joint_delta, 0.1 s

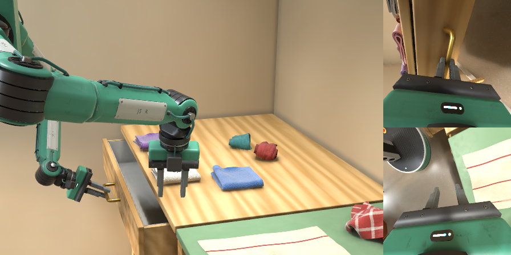R joints 74 80 -91 111 90 -71 -49, 471 -432 320, -2 17 -99, 98 -18 -5, 40. L joints 30 41 -113 101 -47 -79 36, 383 212 50, 89 0 -45, -45 -1 -89, 12. Torso joints 751. Base. Camera 203 -1596 846, 25 92 -30, 97 -26 0

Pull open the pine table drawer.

R500501500501500500500500 L485504495512491487500494 B500500500
